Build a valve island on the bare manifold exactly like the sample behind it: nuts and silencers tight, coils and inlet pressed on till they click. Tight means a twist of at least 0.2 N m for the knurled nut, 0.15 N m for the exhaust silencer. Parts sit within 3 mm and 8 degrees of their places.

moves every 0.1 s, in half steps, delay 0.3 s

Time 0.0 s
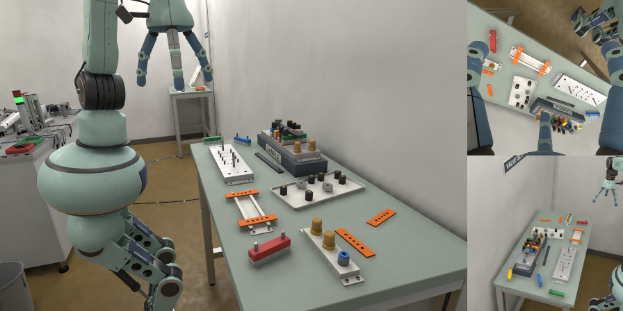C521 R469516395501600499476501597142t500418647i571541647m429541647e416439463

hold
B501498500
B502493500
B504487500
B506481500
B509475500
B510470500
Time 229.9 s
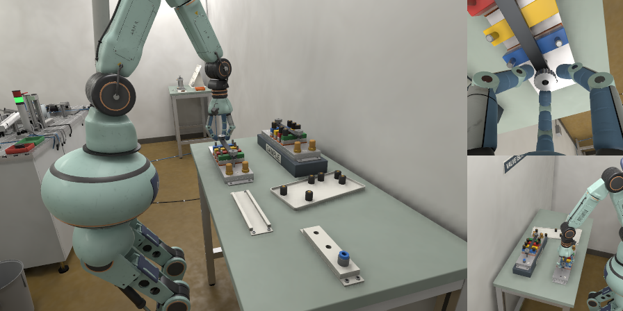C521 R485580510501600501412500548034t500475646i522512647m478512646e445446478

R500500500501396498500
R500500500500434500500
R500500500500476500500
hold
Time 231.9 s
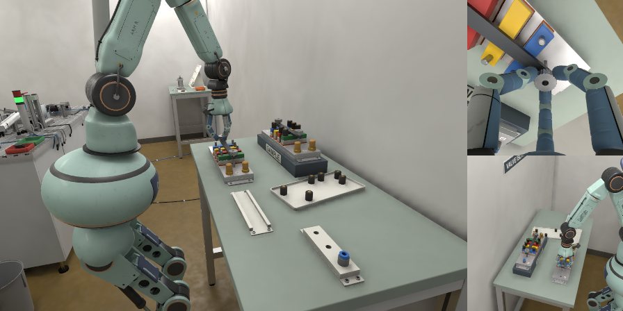C521 R485581510501600500476500597023t500481646i517509646m483510646e445446479

R500498500500616500500
R500498500500614500500
R500500500500616500500
R500500500500616500500
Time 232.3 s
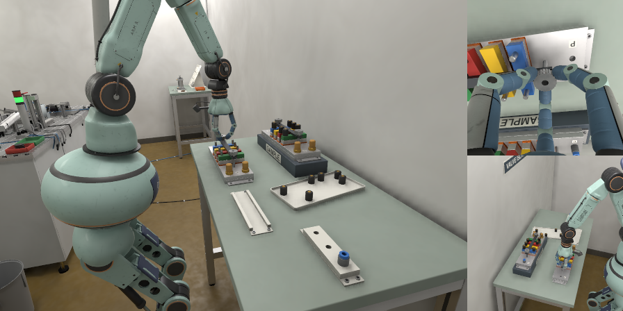C521 R485581510501600500559499581023t500481646i517509646m483510646e445446479

R500498500500616500500
R500498500500614500500
R500500500500616500500
R500500500500616500500
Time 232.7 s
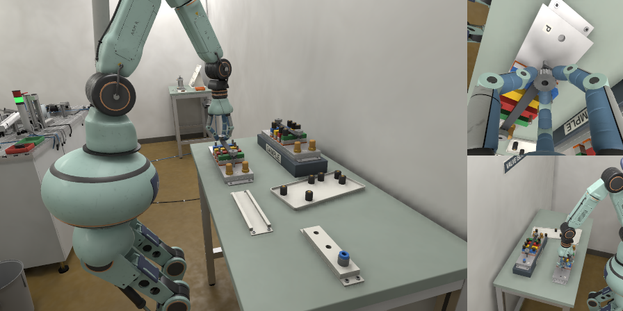C521 R485581510501600500600499507023t500480646i517509646m483510646e446447479

R500498500500616500500
R500498500500616500500
R500500500500614500500
R500500500500616500500
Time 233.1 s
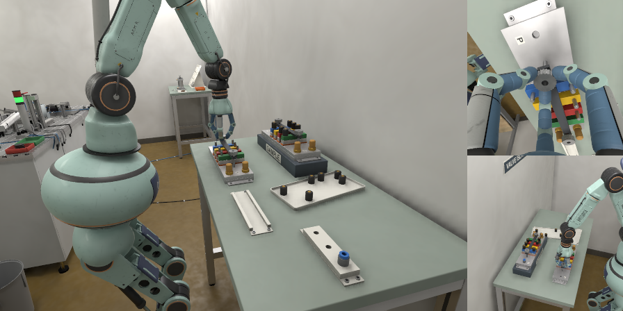C521 R485581510500600500569500427023t500481646i517509646m483510646e446447479

R500498500500616500500
R500498500500616500500
R500500500500606500500
R500500500500568500500
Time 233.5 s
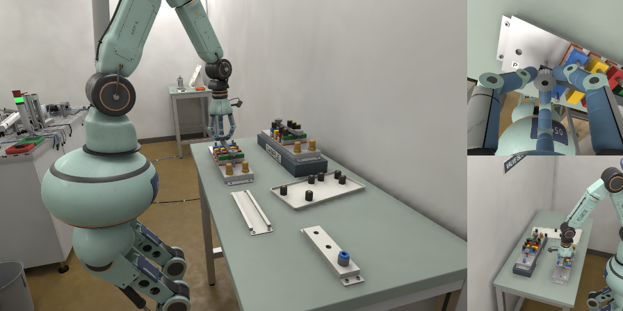C521 R485581510500600501488501401023t500481646i517509646m483510646e446447479

hold
hold
hold
R500498500500498500500t500506497i491496496m508496496
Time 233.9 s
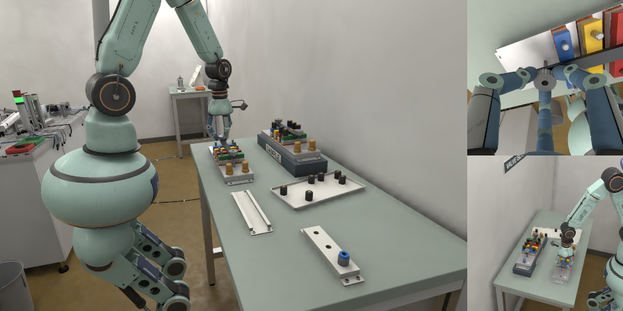C521 R485581510501600501441501419023t500481646i517509646m483510646e446447478

R500498500500496500500t500501500i499500500m501500500
R500500500500494500500t500498500i502501500m498501500
R500500500500490500500t500496500i503502500m497502500
R500500500500478500500
R500500500500462500500
